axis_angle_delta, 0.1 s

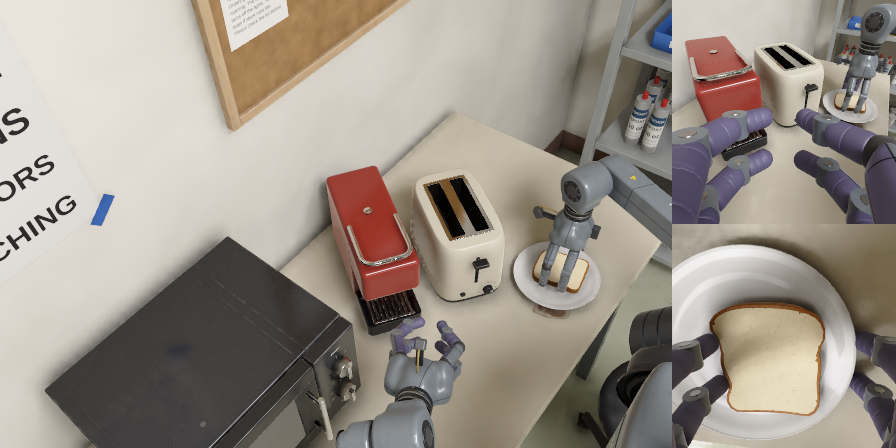R 256 -676 25, 0 3 -100, -10 -99 -3, 122, tips 22 -69 176, 22 72 176, -22 74 177, -22 -65 176. L 435 -230 271, 18 -90 -41, -98 -19 0, 20, tips 22 19 176, 22 -20 176, -22 -20 176, -22 20 176. Camera 243 354 1301, 34 -56 -75, -90 -42 -9

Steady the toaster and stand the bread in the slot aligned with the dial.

right position: 0.0 -0.3 0.0; gripper: 11.4; thumb: 0.0 0.2 0.0; index: 0.0 -0.7 0.2; middle: 0.0 -0.5 0.1; ring: 0.0 0.6 0.0
left index: 0.0 0.0 0.0; middle: 0.0 0.0 0.0; ring: 0.0 0.0 0.0
